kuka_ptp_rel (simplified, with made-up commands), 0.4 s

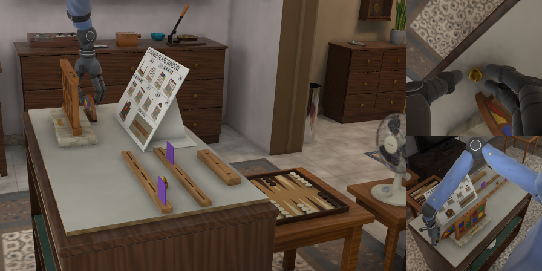R joints 110 -8 -125 95 -51 17 -123, 662 229 46, 0 0 -100, 72 -69 0, 36, tips 0 -30 176, 15 28 178, -15 28 179. Torso joints 686. Base. Camera 349 -1748 610, 36 87 -34, 93 -37 4

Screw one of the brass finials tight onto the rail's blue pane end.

PTP_REL {A1 -0.67, A2 -0.09, A3 -0.46, A4 -0.28, A5 0.37, A6 -0.37, A7 0.31}
GRIP(33.7)
SET_thumb({thumb_x 0.0, thumb_y 2.0, thumb_z 0.5})
SET_index({index_x 0.0, index_y -2.5, index_z 0.0})
SET_middle({middle_x 0.0, middle_y -2.6, middle_z 0.0})
